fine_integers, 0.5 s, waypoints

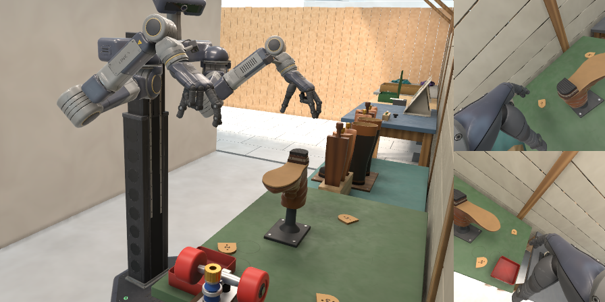R 455 -389 406, -1 1 -100, 100 0 -1, 96, tips 15 -12 123, 23 106 124, 6 106 125, -10 39 67, -21 39 60. L 538 59 372, -1 1 -100, -100 0 1, 96, tips 15 12 123, 23 -106 124, 6 -106 125, -10 -40 67, -21 -39 59. Base. Camera 1039 -1150 599, -52 81 -28, 83 55 4
45534,-38872,40613,-22152,-22147,-16,9600,1504,-1229,12299,2324,10553,12429,611,10630,12534,-1017,3939,6723,-2108,3931,5973,53817,5941,37226,-22202,22223,150,9600,1514,1229,12299,2320,-10556,12428,596,-10619,12530,-1014,-3993,6651,-2105,-3901,5922,0,0,0

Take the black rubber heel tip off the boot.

44934,-38237,41077,-22205,-22209,-8,9600,1492,-1200,12307,2312,10562,12425,593,10631,12533,-1021,4020,6661,-2079,3929,5960,53236,6560,37490,-22206,22217,20,9600,1509,1200,12308,2308,-10567,12423,601,-10620,12530,-1026,-4032,6639,-2073,-3899,5921,552,-458,-240
